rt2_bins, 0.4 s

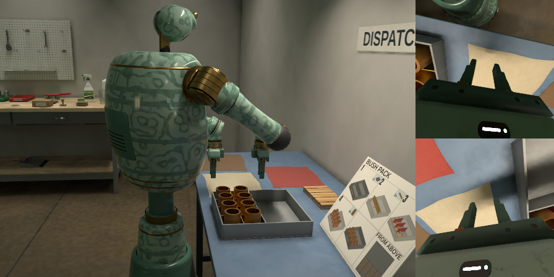R 450 -103 92, 0 -1 -100, -65 -76 1, 40. L 286 31 91, -1 0 -100, 57 82 0, 38. Base. Camera -703 -1142 634, 61 75 -24, 78 -63 1

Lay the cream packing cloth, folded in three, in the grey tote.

0 130 132 124 130 129 147 170 128 124 125 126 128 131 167 128 128 128
